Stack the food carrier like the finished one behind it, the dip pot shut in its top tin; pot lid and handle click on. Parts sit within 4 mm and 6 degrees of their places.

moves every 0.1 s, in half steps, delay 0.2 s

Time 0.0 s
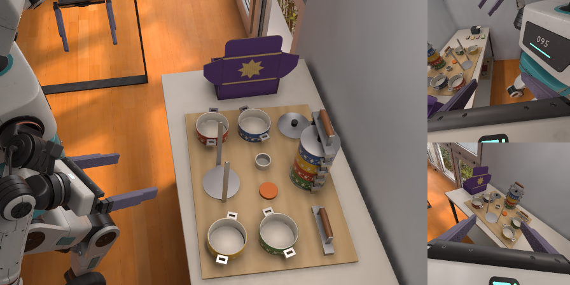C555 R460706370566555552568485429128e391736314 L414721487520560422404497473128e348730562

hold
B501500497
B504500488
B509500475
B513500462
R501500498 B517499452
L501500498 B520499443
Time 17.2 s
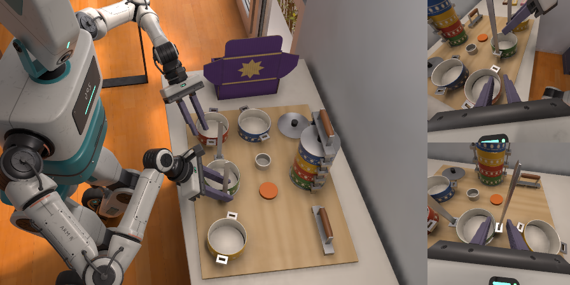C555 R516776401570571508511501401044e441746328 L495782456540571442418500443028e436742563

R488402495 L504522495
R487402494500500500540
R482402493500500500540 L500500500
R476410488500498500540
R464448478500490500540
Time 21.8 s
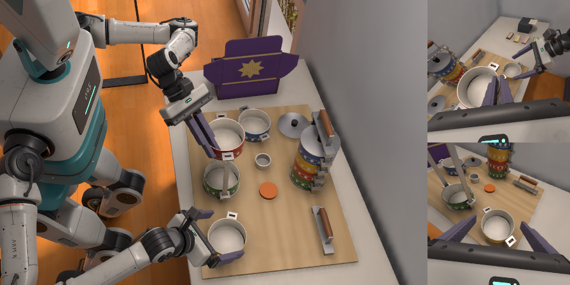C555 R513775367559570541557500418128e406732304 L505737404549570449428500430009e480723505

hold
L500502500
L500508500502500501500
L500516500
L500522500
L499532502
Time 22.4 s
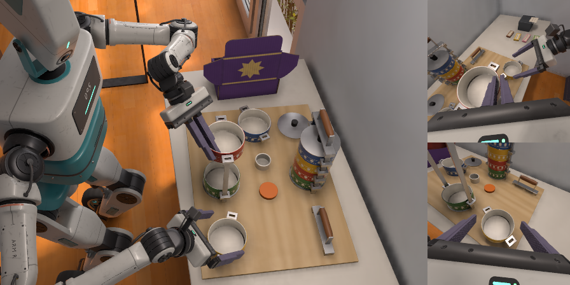C555 R512775367559570541557500418128e406732304 L505740404549571449428500430009e480724506

L499544502
L500564500
L502580501
L502590501
L499588502
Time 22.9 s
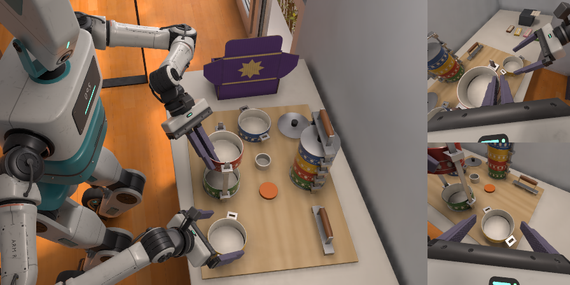C555 R512775367559570541557500418128e406732304 L505753404549571450428500430009e479730508

L499576502
L500562500
L500546500
L500530500
L499514502
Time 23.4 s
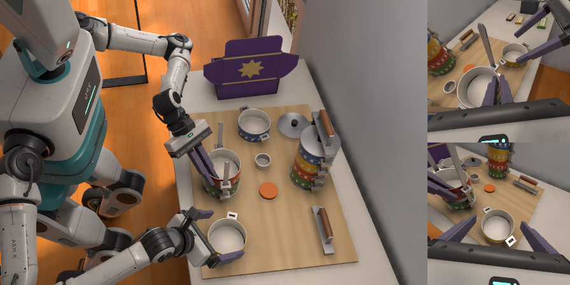C555 R512775367559570541557500418128e406732304 L505774404549571449428500431009e475743511

L500504500500500500513
hold
hold
L500502500
hold
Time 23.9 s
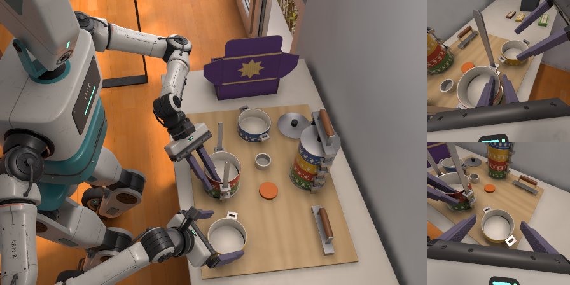C555 R512775367559569541557500418128e406732304 L505776404549571449428500430022e474745512

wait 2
R505518504 L500478500e507484498
R509538508 L500452500e514468493
R511548509 L501424498
R512546507 L503406503
R512542507 L508396506
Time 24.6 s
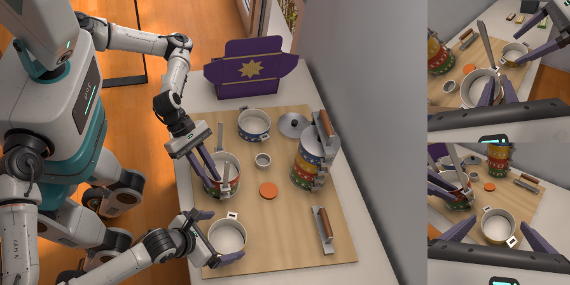C555 R513779368559570541557500418128e407734305 L505772404549571449428500430022e475742511

R509536508500500500460 L518398513500498500506
R506520502500500500460 L538414526500492500500
R502506501500500500460 L556434542500486500500
L572468558500482500500
R500500500500500500460 L581500568500480500500
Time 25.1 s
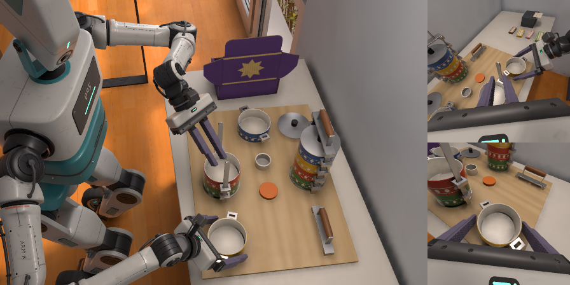C555 R516789370559569541557500418128e410739307 L509746407550571451430500429022e479728510

R500500500500500500490 L582516577501480498500
R500500500500500500490 L575520581501480498500
R500500500500500500490 L563522587498478499500
L554524595498478499500
L539524600501478498500
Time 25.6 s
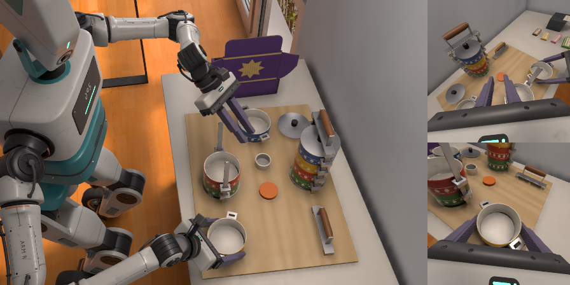C555 R516789370559569541557500418109e410739307 L530744426558571461444500417028e477727520

L522524605501478498500
L505526606500478500500
L492530603500478500500
L486548579500484500500
L486566554502490501500e462520542
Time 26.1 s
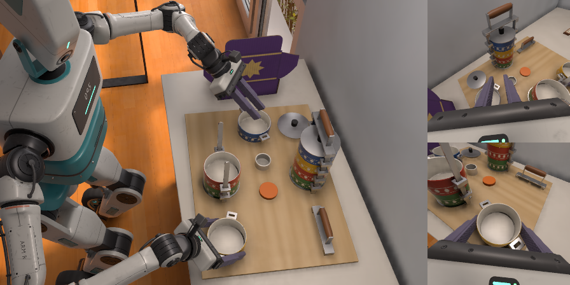C555 R516789370559569541557500418109e410739307 L538751454566571473462500408028e469731537

L491566526502494501500e475518523
L496550507
L499528502
hold
hold
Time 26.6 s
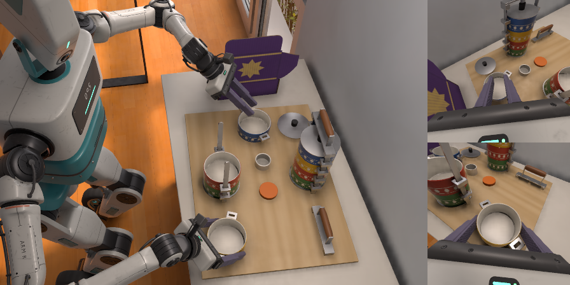C555 R516789370559569541557500418109e410739307 L535765467568571479470500404028e460736547

hold
R500480500
R500454500
R500424500 L500500500
R499406502
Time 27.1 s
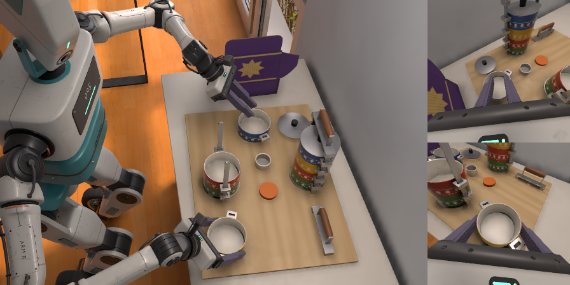C555 R516787369559570541557500418109e410739307 L535766467568571479470500404028e460736547

R500396500
R500394503
R500394506
R499396507
R499396510500498500500
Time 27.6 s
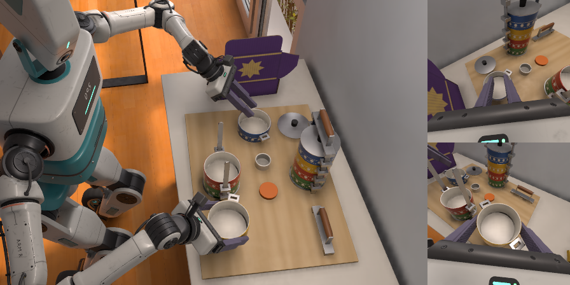C555 R516761370559570541557500418109e412732306 L535766467568571479470500404028e460736547

R497400519500496500500
R493418546501490498500
R490436575501482498500
R493454593500478500500
R493464601500480500500e567488538
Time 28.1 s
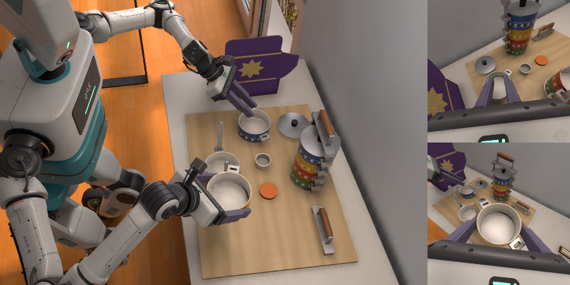C555 R514735378557569544561500421109e423727308 L535766467568571479470500404028e460736547

R495470603500480500500e566486542
R495474603501478498500e562486544
R496478601503478500500
R497488597501478498500
R498526571500486500500
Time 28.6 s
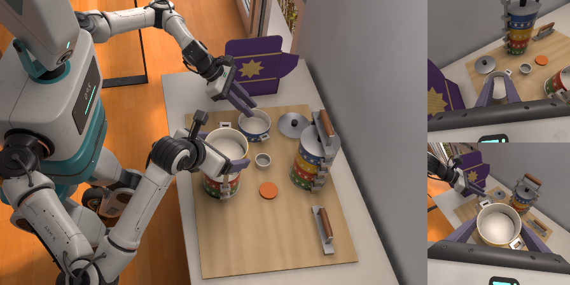C555 R513727405546570555576500435109e441724319 L535767467568571479471500404028e460736547

R499564541500494500500
R499570517
R499552504
R499526502
hold
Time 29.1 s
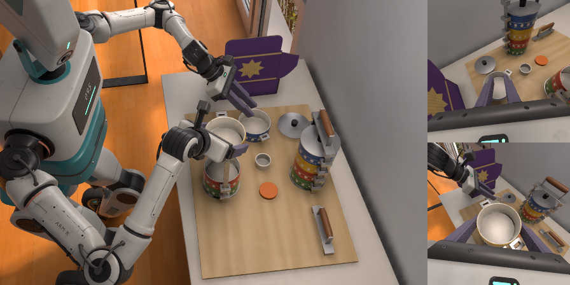C555 R512737419541570559582500442109e448728327 L535766467568571479470500404028e460736547

hold
R500502500501500498500
R500506500
R498514499
R498522499
R500532500
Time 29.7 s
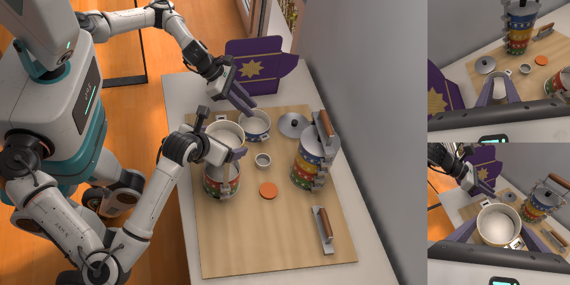C555 R512740419542569559582500442109e446731326 L535766467568571479470500404028e460736547

R501540498
R501560498
R500576500
R497574500
R497560500
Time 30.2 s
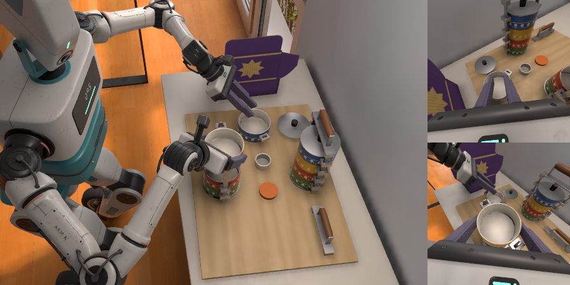C555 R512751419542569559582500442109e443736324 L535766467568571479470500404028e460736547

R500544500
R501532498
R500516500
R500504500500500500519
hold
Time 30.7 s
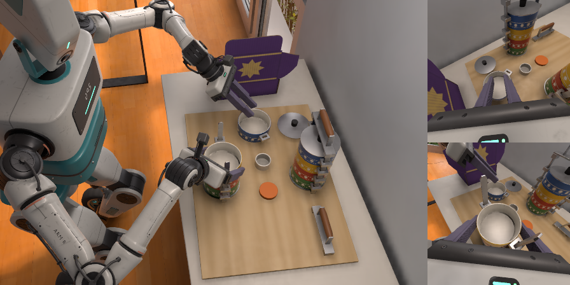C555 R512766419542569559582500442109e439743324 L535766467568571479470500404028e460736547

hold
R500502500
hold
hold
R500478500 L499508489
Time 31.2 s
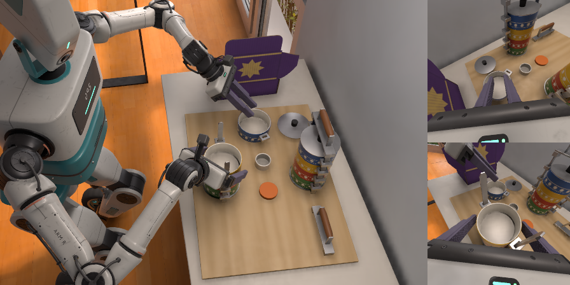C555 R512767419542569559582500442128e439743324 L535766467568571479470500404028e460736547

R500454500 L498516477
R500436500 L497526466
R500430500 L497530461
R500426500 L497526466
R500424500 L496518476
